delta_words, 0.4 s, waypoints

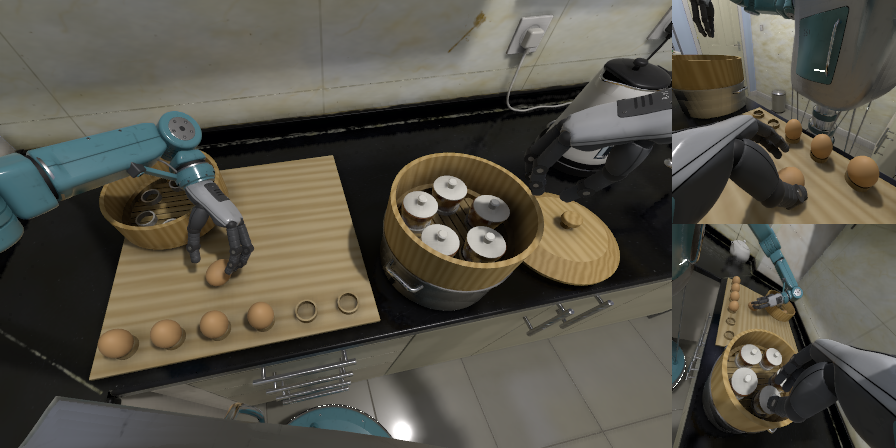R 282 284 260, 0 100 1, -88 0 47, 18, tips 15 30 124, 21 64 125, 4 63 125. L -216 465 253, -20 74 -64, -96 -3 27, 53, tips 15 -13 124, 21 -81 125, 4 -81 125. Base. Head 6 54. Camera 534, 0 81 58, 100 0 0

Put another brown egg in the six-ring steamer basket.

R right 0 close 1t501500500i500500500m500499500 L left 1 down 33 near 1 tipaway 0 open 1t500499500i500500500m500501500 B500500500
